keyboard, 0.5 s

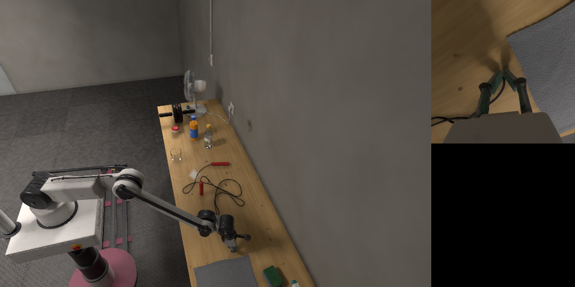R 124 1363 646, 23 97 -2, -9 0 -100, 5. Base. Camera 2241, 1 67 74, 100 -1 0

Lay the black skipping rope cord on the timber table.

> j1 z38
